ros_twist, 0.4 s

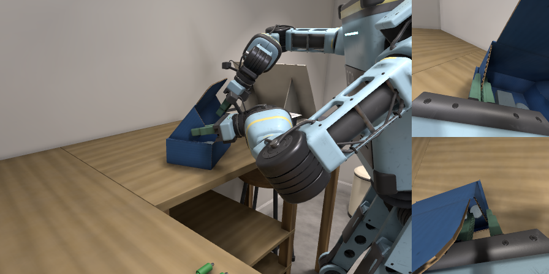R 478 -125 134, 55 -6 -83, -15 -99 -3, 28. L 515 67 113, 97 -7 -23, -6 -100 4, 2. Base. Camera 274 882 359, 24 -92 -30, -97 -25 0

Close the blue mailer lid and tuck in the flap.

right_twist: {linear: {x: 0.001, y: 0.000, z: 0.000}, angular: {x: 0.00, y: 0.01, z: 0.00}}
right_gripper: {position: 0.062}
left_twist: {linear: {x: 0.000, y: 0.000, z: 0.000}, angular: {x: 0.00, y: 0.00, z: 0.00}}
left_gripper: {position: 0.000}
cmd_vel: {linear: {x: 0.000, y: 0.000}, angular: {z: 0.000}}
